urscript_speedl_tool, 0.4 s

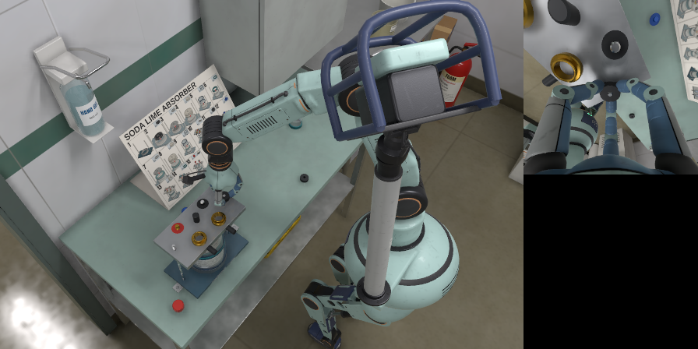R -103 1059 710, 0 100 0, 17 0 98, 22, tips 0 -19 146, 16 9 146, -17 11 146. Base. Camera 1283, 0 80 60, 100 0 0

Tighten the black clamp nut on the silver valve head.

speedl(in_tool([-0.001, 0.000, 0.000, 0.00, 0.00, 2.05]), a=5)
rq_move(212)
set_thumb([0.000, 0.000, 0.000])
set_index([0.000, 0.000, 0.000])
set_middle([0.000, 0.000, 0.000])
set_base([0.000, 0.000, 0.000])
